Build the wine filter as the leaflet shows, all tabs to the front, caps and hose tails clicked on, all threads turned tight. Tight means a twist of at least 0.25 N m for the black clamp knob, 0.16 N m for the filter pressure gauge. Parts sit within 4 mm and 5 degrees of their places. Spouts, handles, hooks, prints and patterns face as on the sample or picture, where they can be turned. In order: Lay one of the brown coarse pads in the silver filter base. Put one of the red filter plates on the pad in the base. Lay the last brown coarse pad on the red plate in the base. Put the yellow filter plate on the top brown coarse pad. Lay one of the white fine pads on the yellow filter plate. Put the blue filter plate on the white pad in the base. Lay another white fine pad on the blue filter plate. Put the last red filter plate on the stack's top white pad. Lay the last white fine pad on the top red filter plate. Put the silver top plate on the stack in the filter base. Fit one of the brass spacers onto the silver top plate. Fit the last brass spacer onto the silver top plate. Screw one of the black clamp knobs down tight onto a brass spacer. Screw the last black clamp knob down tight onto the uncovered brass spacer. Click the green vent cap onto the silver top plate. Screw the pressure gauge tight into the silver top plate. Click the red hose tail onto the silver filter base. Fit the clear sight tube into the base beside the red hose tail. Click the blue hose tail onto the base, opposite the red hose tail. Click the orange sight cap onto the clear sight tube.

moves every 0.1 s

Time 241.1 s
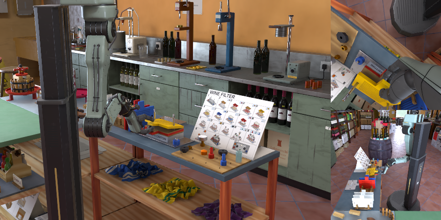C516 R477667788573516566488599490018t519537649i530574650m508573649r487551567e423632672

R499499499
R496501497i500499500
R494503494
R493505492m500501500
R492507493
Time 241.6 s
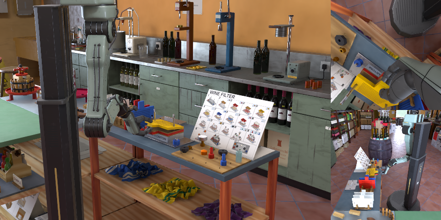C516 R475668785573516566488599490018t519537649i530574650m508575649r487551567e424631669

R492506493m500499500
R490503493500501501500
R486494500500503504500i500498500
R481486510500506508500i500500499r500499501
R478480524500510513500t500501500i500501500r500498506
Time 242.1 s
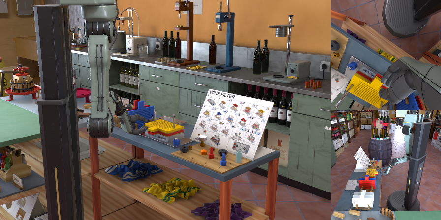C516 R467666785576522561479597491017t519537649i530573650m508574650r487551568e427632670

R477477535500512517500r500497508
R478477540500513518500r500498508
R479479541501513518500r500499506
R480480542501513518500r500500504
R481481543500514519500
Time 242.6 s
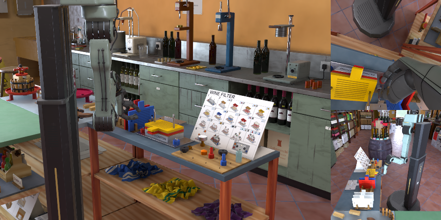C516 R455656806577547543447585502017t520538649i530574650m508574650r487548579e427636704

R482483545500514520500
R482484547501514520500r500500501
R481485550501515521500
R480485552501516523500
R480486553502516523500
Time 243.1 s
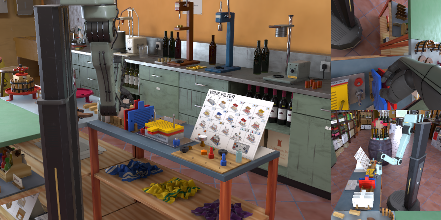C516 R444648833562575522422558523017t520538649i530574650m508574650r487548580e429628740

R481487553502516523500
R481487553502516524500
R481488553502516524500
R480489552502516524500
R481490551502516523500
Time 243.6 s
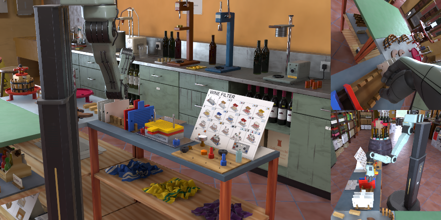C516 R432643861530595509416522550017t520538649i530574650m508574650r487548580e434614764

R481491550502516523500
R482493546502515521500
R485495541503514519500
R487500535503512516500
R489507529502510514500
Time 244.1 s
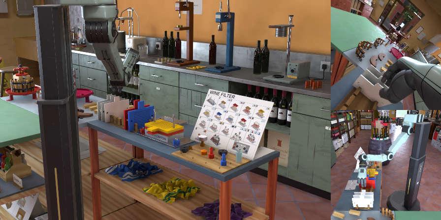C516 R422641884497600507429493570017t520538649i530574650m508574650r487548580e438600778

R493512519502507509500
R497515508502503504500
R499512501502501501500
R500506499
hold
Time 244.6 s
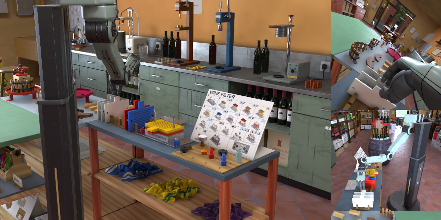C516 R421646888491599509433488573017t520538649i530574650m508574650r487548580e438599779

hold
hold
R501504501t500502500i501498500m500498500
R501509501t500503499i500498499m500499499
R500512500t501512497i499494498m499495498r500501497
R500513500t500501500i500499500m499500500r500501500
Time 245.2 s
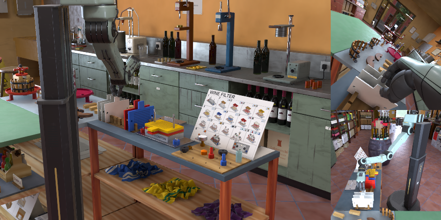C516 R421649888492599509433488573010t520542648i530571649m508572649r487548579e438599779

R500512500t501508498i500496499m500496499r500500499
R500509499t501515494i499492497m500493497r500500497
R500505499t500498501i500501501m500501501r500499501
Rt499491503i501504502
Rt499489504i501504502m500504503r500500503
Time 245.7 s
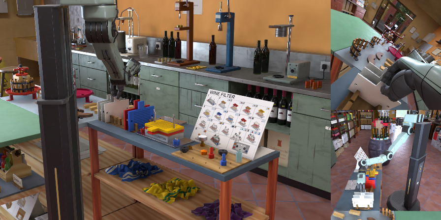C516 R421653888492599509433488573004t520547647i530569649m508570648r487548578e438599779

Rt499494501m500502501
Rt500499500
Ri500500499m500500499
Rt500501500
Rt500501500
